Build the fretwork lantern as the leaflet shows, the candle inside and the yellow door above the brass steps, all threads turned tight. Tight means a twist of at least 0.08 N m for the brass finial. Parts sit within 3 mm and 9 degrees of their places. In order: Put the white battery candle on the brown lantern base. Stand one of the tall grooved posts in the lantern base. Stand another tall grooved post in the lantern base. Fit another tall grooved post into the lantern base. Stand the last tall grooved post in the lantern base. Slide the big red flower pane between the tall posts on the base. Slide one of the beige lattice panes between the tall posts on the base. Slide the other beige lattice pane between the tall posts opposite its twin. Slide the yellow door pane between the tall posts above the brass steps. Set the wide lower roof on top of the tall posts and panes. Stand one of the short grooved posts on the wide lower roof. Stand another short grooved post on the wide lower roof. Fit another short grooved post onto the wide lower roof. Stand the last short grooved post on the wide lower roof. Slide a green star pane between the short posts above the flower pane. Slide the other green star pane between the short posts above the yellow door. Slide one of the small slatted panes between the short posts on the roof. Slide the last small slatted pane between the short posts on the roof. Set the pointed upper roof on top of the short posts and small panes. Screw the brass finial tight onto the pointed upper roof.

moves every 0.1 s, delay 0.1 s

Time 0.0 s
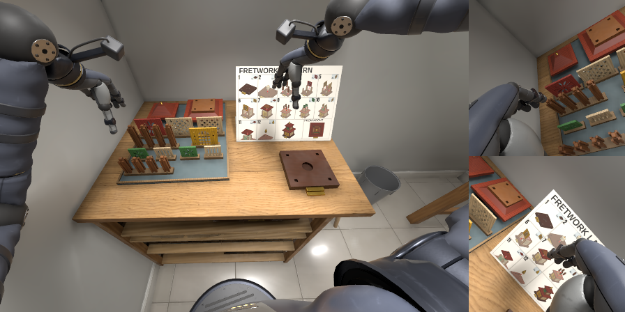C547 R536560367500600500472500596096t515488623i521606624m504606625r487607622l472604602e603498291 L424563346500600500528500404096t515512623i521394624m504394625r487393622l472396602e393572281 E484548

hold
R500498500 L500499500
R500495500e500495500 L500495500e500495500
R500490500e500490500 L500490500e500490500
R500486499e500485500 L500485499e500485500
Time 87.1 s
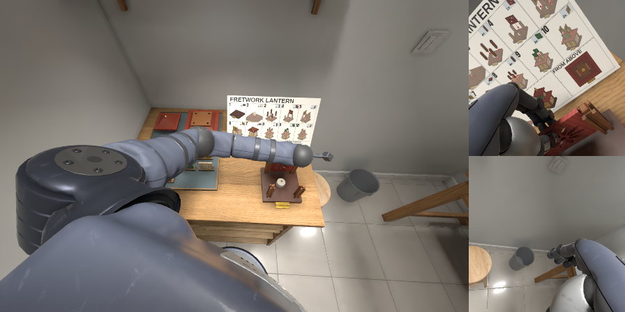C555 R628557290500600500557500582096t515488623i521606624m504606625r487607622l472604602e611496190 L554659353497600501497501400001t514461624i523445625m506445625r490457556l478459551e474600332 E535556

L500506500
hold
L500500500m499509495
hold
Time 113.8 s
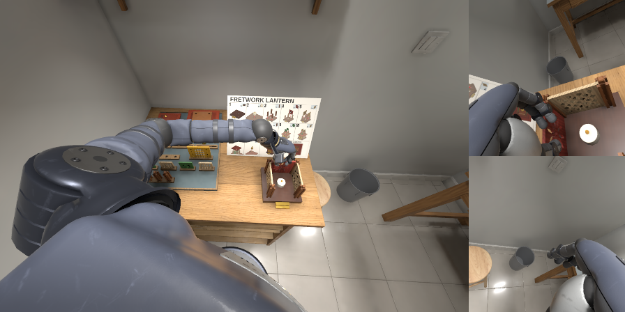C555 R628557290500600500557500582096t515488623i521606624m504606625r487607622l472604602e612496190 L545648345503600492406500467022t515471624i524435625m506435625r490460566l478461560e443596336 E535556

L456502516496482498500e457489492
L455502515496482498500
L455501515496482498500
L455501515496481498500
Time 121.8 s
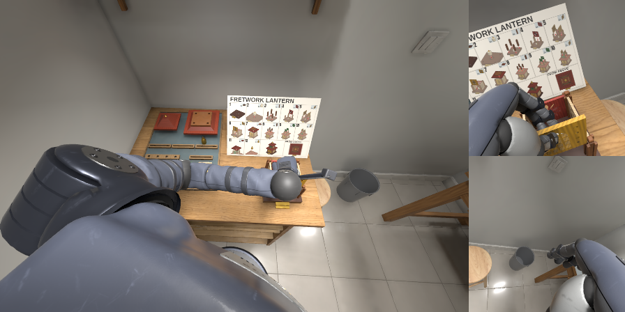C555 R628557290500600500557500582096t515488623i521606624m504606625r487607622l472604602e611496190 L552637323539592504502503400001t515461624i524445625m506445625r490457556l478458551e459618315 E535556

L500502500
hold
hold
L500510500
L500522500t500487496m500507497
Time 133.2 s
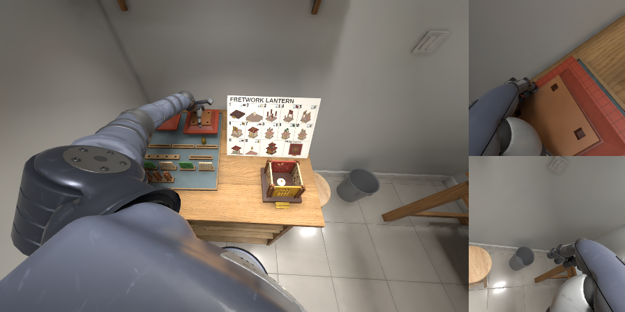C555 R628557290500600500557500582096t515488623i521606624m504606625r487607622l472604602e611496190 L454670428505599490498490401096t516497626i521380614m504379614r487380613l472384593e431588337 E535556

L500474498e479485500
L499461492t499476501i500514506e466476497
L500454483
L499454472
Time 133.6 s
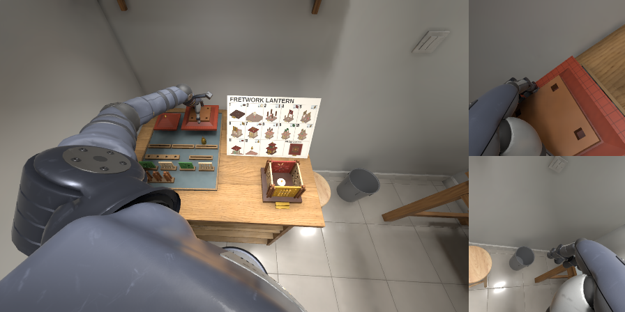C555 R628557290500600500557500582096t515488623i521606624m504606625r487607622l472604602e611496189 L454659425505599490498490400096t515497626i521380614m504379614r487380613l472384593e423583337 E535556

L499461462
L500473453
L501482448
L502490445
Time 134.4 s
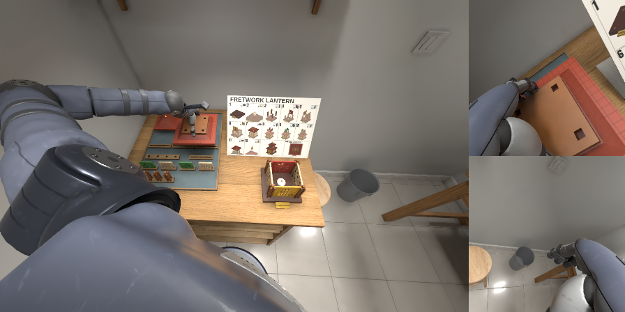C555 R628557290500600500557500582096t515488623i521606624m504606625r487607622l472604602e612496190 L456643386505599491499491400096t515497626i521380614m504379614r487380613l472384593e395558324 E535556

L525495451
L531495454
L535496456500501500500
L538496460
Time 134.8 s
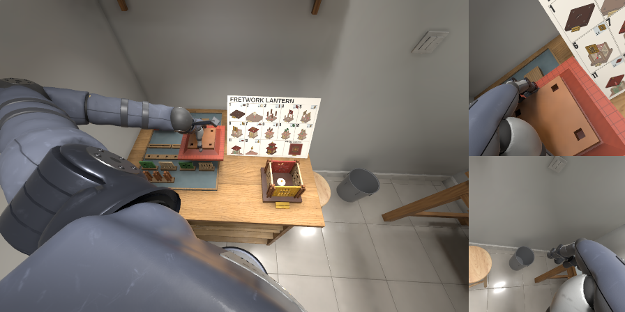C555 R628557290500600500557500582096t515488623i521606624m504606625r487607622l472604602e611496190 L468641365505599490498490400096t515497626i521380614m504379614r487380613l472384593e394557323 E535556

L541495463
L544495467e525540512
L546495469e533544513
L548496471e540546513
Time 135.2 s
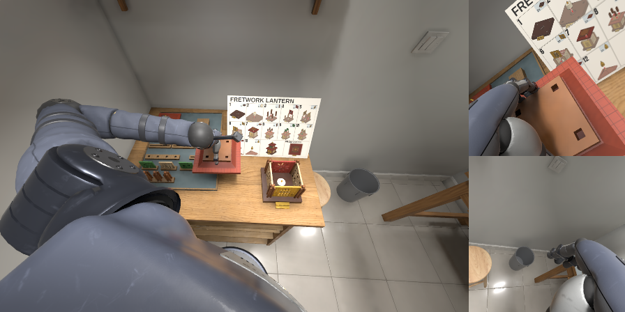C555 R628557290500600500557500582096t515488623i521606624m504606625r487607622l472604602e611496190 L486640350505599491498491400096t515497626i521380614m504379614r487380613l472384593e401572326 E535556

L548497473499501500500
L547500477
L542505480
L529511485
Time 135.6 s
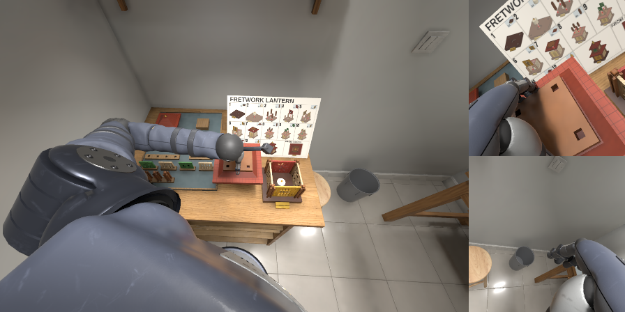C555 R628557290500600500557500582096t515488623i521606624m504606625r487607622l472604602e611496190 L506640339505599490497490401096t515497626i521380614m504379614r487380613l472384593e420590331 E535556

L514514492
L504509497
L500502499
hold
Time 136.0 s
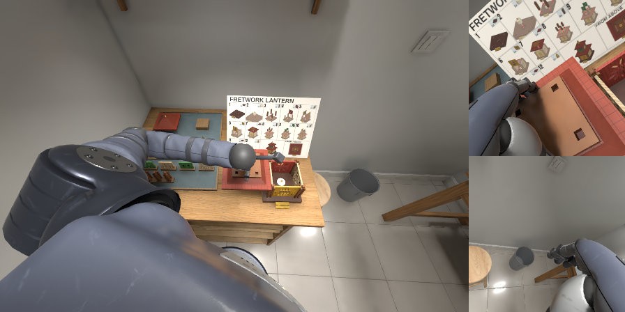C555 R628557290500600500557500582096t515488623i521606624m504606625r487607622l472604602e611496190 L512644336504599490497490401096t515497626i521380614m504379614r487380613l472384593e429598330 E535556

L500499500
L502499500
L510499499t500475501i499514505r501503501
L520498499
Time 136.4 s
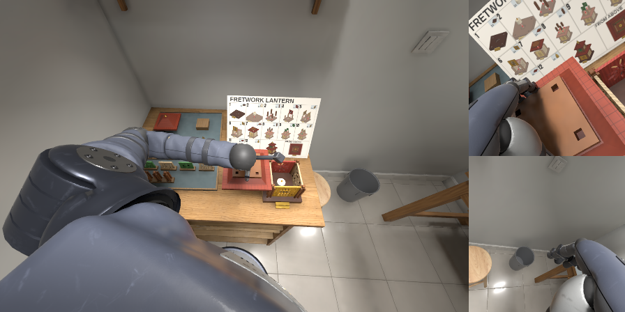C555 R628557290500600500557500582096t515488623i521606624m504606625r487607622l472604602e611496190 L512645336504599490497490401096t515497626i521380614m504379614r488379613l472384593e429598330 E535556

L527498499501500499500e528508503
L531498499e532507503
L533498499e534508502
L532499498e534508500
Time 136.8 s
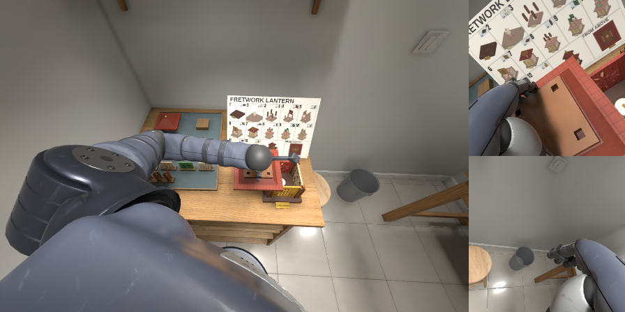C555 R628557290500600500557500582096t515488623i521606624m504606625r487607622l472604602e611496190 L524645335505599490497490401096t515497626i521380614m504379614r488379612l472384593e440602331 E535556

L531499498e533506499
L532498499e533504499
L532497499e533503498
L532498498e532502497
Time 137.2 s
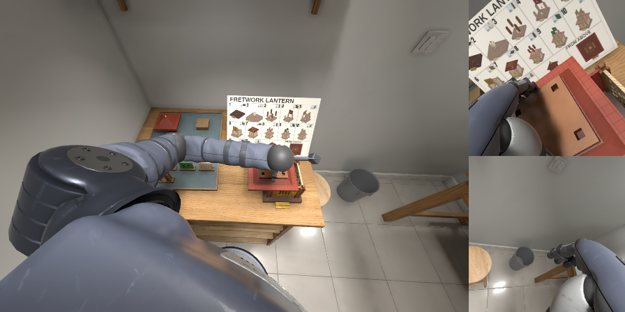C555 R628557290500600500557500582096t515488623i521606624m504606625r487607622l472604602e611496190 L538645335505599490497490401096t515497626i521380614m504379614r488379612l472384593e454604330 E535556

L531499499e531501497
L529500499501500499500e528500496
L521502499e519500496
L511505499e510501497
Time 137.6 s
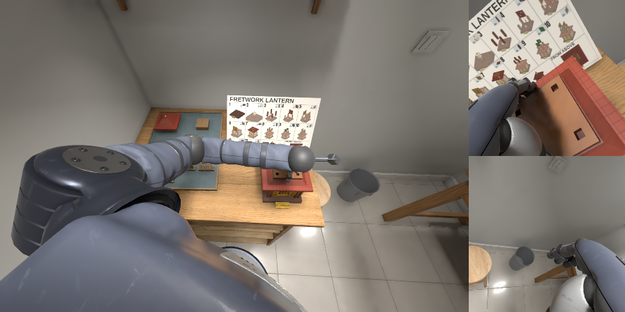C555 R628557290500600500557500582096t515488623i521606624m504606625r487607622l472604602e611496190 L551645335506599490497491400096t515497626i521380614m504379614r488379612l472384593e467605329 E535556

L503507499e503502498
L500506500
L499506500
L500506500
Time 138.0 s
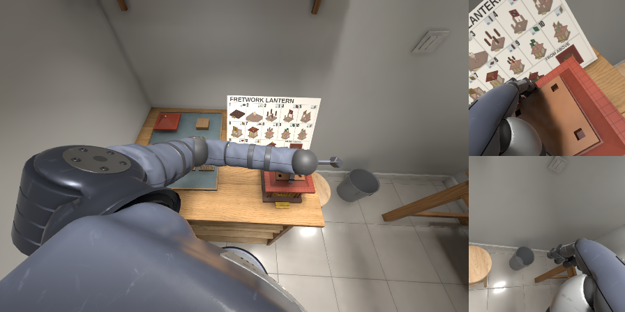C555 R628557290500600500557500582096t515488623i521606624m504606625r487607622l472604602e611496190 L553648335506599491497491400096t515497626i521380614m504379614r488379612l472384593e470606328 E535556

L500506499
L500505499
L499503500
hold
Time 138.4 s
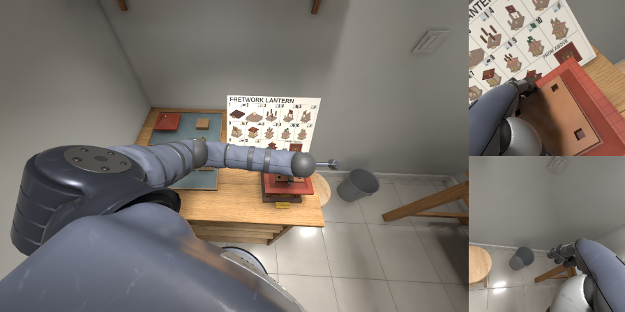C555 R628557290500600500557500582096t515488623i521606624m504606625r487607622l472604602e611496190 L553651334506599491497491400096t515497626i521380614m504379614r488379612l472384593e469607327 E535556

L499500500
hold
L500501500t500482501i499510504m500504501r500502501
Lt500494501i500503501m500501500r500501500
Lt499501500i500499500m500499500r500499499l500499499
Lt500502499i500498498m500498498r500498498l500498498
Lt500503499i500497497m500496497r500496497l499497497
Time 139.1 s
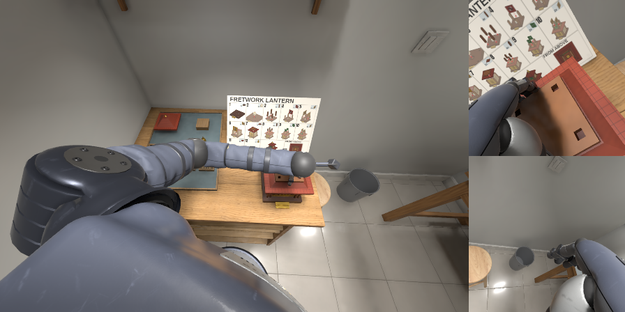C555 R628557290500600500557500582096t515488623i521606624m504606625r487607622l472604602e611496190 L553651335506599490497490400096t515499626i521379613m504378614r488379612l472383593e470607327 E535556

Lt501504498i500496496m500495496r500495496l499496496
Lt499521489i500495496m500496497l498495494
Lt498523489i500497498m500499500
Lt499522489i500500501m500500501r500499500
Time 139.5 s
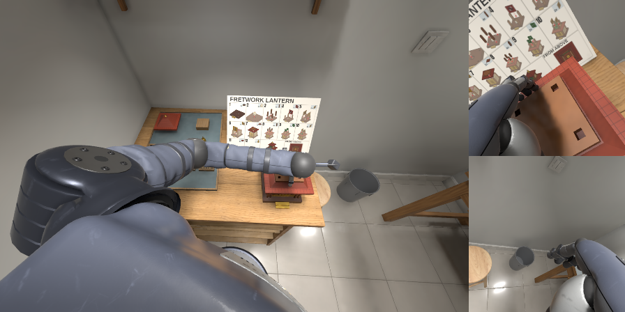C555 R628557290500600500557500582096t515488623i521606624m504606625r487607622l472604602e611496190 L553651335506599491497491400096t515508622i521374609m504373610r488374608l471380589e470607327 E535556

Lt501514493i500500501r500499500
Lt502508495
Lt501503497
L500499500
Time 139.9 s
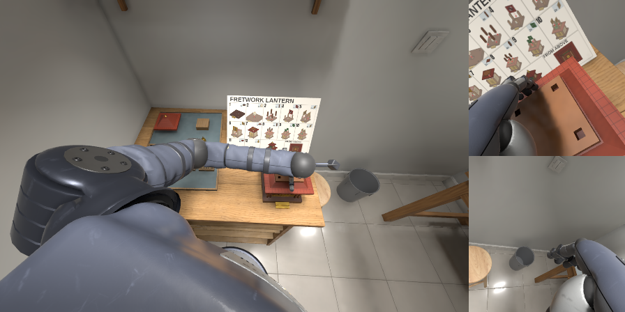C555 R628557290500600500557500582096t515488623i521606624m504606625r487607622l472604602e611496190 L553651335506599491497491400096t515532610i521373609m504373611r488372607l471379589e470607327 E535556

L500492500t500501499m500499500
L500484500
L499477500
L499474500
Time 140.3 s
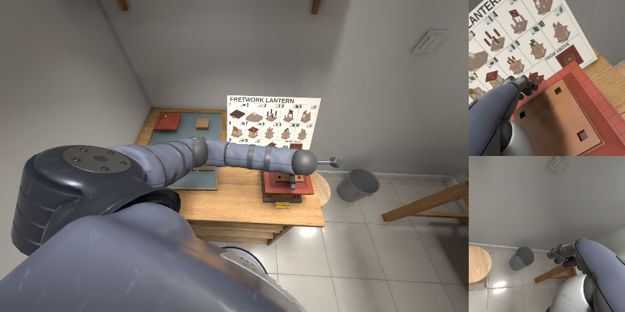C555 R628557290500600500557500582096t515488623i521606624m504606625r487607622l472604602e611496190 L553647335506599491497491400096t515533609i521373609m504372611r488372607l471379589e470606328 E535556

L500477500e505492506
L500484499e505493505
L500492500
L500497501
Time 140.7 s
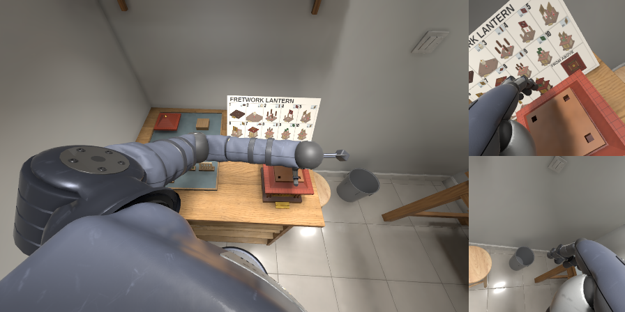C555 R628557290500600500557500582096t515488623i521606624m504606625r487607622l472604602e611496190 L553639334506599491497491400096t515533609i521373609m504372611r488372607l471379589e471603330 E535556

hold
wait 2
Lt500499502i501503503m500502501r500501501
Lt501493507i502508508m500506506r499520507l500506505
Lt501486510i502514511m501513510r500565499l503539517
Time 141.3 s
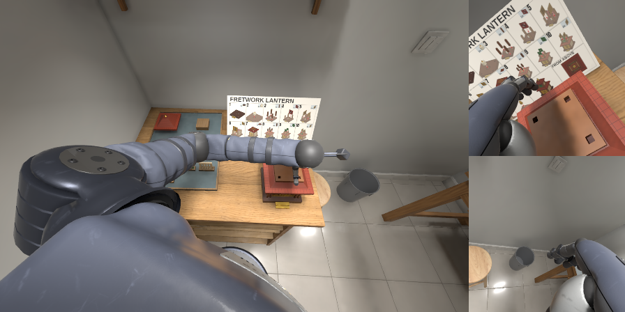C555 R628557290500600500557500582096t515488623i521606624m504606625r487607622l472604602e611496190 L553638335506599491497491400096t515533610i521374610m504373611r488373608l470379588e471603330 E535556

Lt499482510i502518511m502516511r502578473l507572500
Lt501486507m502515508r503556455l508570465
Lm501509505r502522466l504537456
Ll502507472
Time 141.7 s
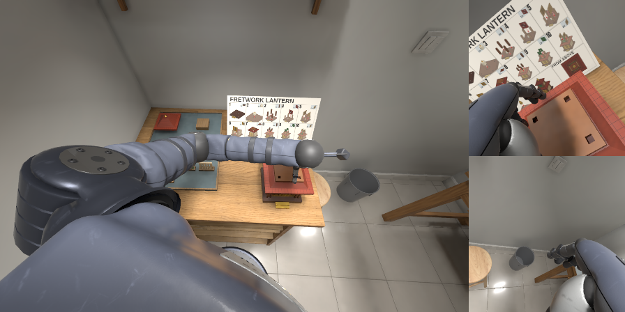C555 R628557290500600500557500582096t515488623i521606624m504606625r487607622l472604602e611496190 L553638335506599491497491400096t515515622i524392623m506390623r489455585l477454589e471603330 E535556

Lt499500501r500501496l500500491
Ll500499497
L499500500t499492502i500506502m500504500r501500495l500500498
L490501500500499501500t500488502i500516502m500512500
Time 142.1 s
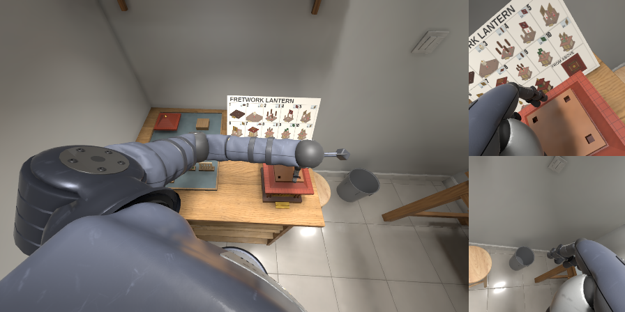C555 R628557290500600500557500582096t515488623i521606624m504606625r487607622l472604602e611496190 L553638335506599491497491400096t515513623i524394624m506393625r490460570l478461560e471603330 E535556

L478502501500499502500t500488501i500515501m500512500
L464503502501500503500t500490500i500510500m500512500
L452504502501500503500t500491499i500509499m500512500
L446505502501500504500t500490500i500510500m500512500e452496505
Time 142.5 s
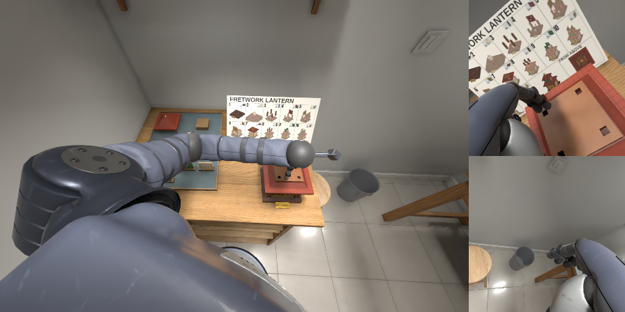C555 R628557290500600500557500582096t515488623i521606624m504606625r487607622l472604602e611496190 L544639335503600491498492400074t515498625i524411626m506407625r491460566l478461559e464604331 E535556

L444506503501500504500t500488500i500511500m500512500e450492504
L444506503501500504500t500489500i500511500m500512500e449489501
L445505503500500504500t500490500i500505500m500505500e449487498
L445505503500500505500t500498500i500504500m500505500e449483497
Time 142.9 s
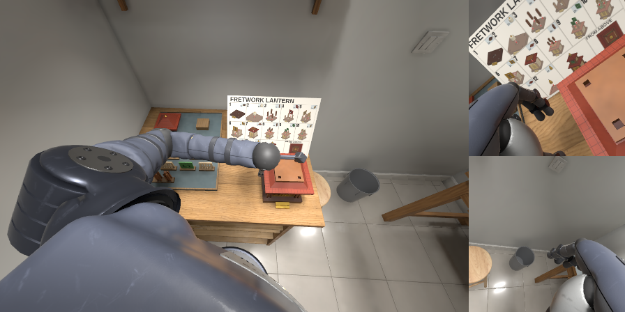C555 R628557290500600500557500582096t515488623i521606624m504606625r487607622l472604602e611496190 L521641336498600493498493400046t515485625i524424626m506423626r491460566l478461559e443601332 E535556

L445506502501500505500t500497500e450479496
L445506502501500504500t500497499i500504499m500503499
L444506503501500504500t500498500i500501500m500501500
L444505503501500505500i500499500
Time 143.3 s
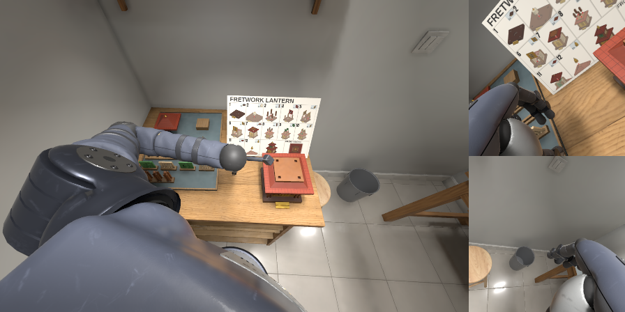C555 R628557290500600500557500582096t515488623i521606624m504606625r487607622l472604602e611496190 L496644337492600494499494400036t515479624i524428625m506428625r491460566l478461559e420592330 E535556

L445505503501500505500
L445505503501500504500
L445505503501500504500
L445506503501500504500
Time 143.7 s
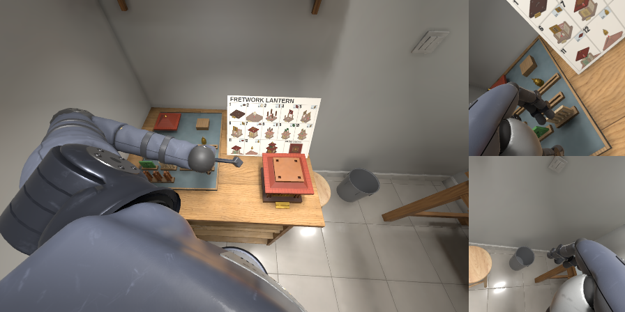C555 R628557290500600500557500582096t515488623i521606624m504606625r487607622l472604602e611496190 L472646339486599496499496400036t515479625i524428625m506428625r491460566l478461559e401575325 E535556

L445506503500500504500
L444505503501500504500
L444505503501500504500
L445505503501500504500
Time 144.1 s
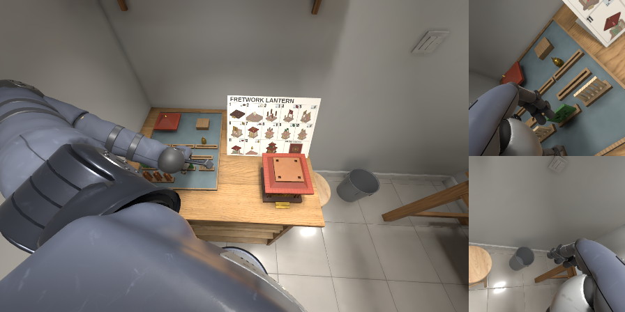C555 R628557290500600500557500582096t515488623i521606624m504606625r487607622l472604602e611496190 L448648340480598497499497400036t515479625i524427625m506428625r491460566l478461559e391554320 E535556

L445505503501499505500
L445506502501500505500
L445506503501500504500
L445506503501500504500e499481494
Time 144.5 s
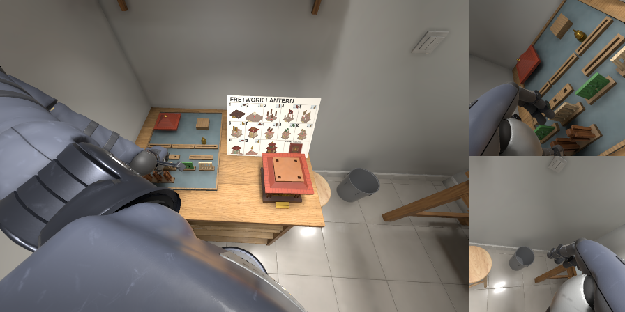C555 R628557290500600500557500582096t515488623i521606624m504606625r487607622l472604602e611496190 L424651341474596499499498400036t515479625i524427625m506428625r491460566l478461559e390538317 E535556

L445506503501500504500
L448509502501500504500
L452513502500500504500
L467517502
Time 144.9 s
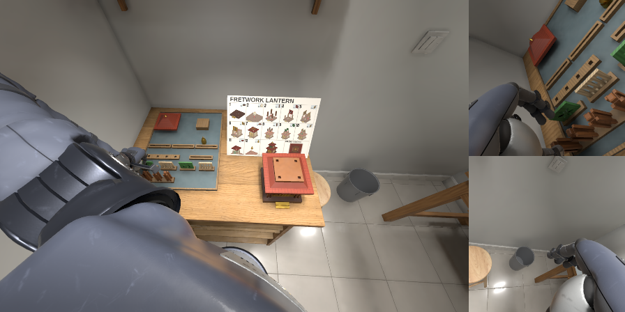C555 R628557290500600500557500582096t515488623i521606624m504606625r487607622l472604602e611496190 L400654343468595500499500400036t515479625i524427625m506428625r491460566l478461559e390532315 E535556

L482517501500500501500
L493511500
L498504500
L500500499501500501500
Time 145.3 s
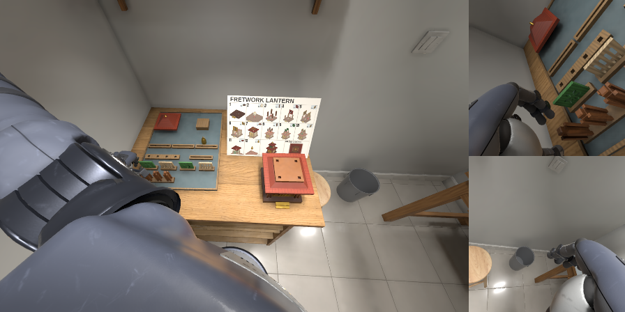C555 R628557290500600500557500582096t515488623i521606624m504606625r487607622l472604602e612496190 L390660343467594500499500400036t515479625i524427625m506428625r491460566l478461559e389536316 E535556

hold
hold
L499508502
L498516504
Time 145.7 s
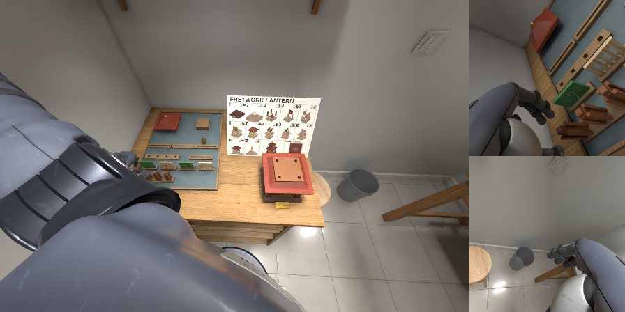C555 R628557290500600500557500582096t515488623i521606624m504606625r487607622l472604602e611496190 L390660343466594501499500400036t515479625i524427625m506428625r491460566l478461559e389537316 E535556

L499521503
L499521502
L500519500
L500515500
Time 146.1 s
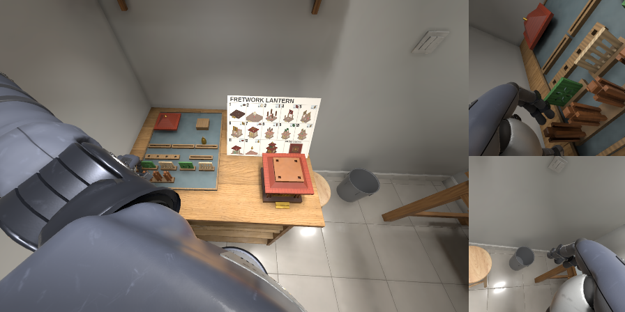C555 R628557290500600500557500582096t515488623i521606624m504606625r487607622l472604602e611496190 L390668344466594501499500400036t515479625i524427625m506428625r491460566l478461559e389545317 E535556

L500509499
hold
L500500500
Lt500495500i500504500m500505500
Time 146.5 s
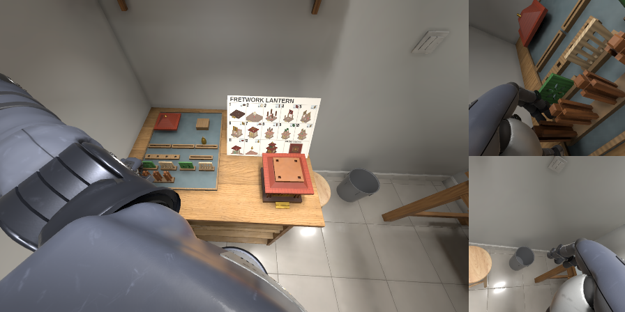C555 R628557290500600500557500582096t515488623i521606624m504606625r487607622l472604602e611496190 L389673344466594501499500400036t515479625i524427625m506428625r491460566l478461559e389549318 E535556

Lt500488500i500512500m500512500
Lt500493499i500503500m500503499
Lt500498500i500502500m500503500
Lt500499499i500502499m500502499
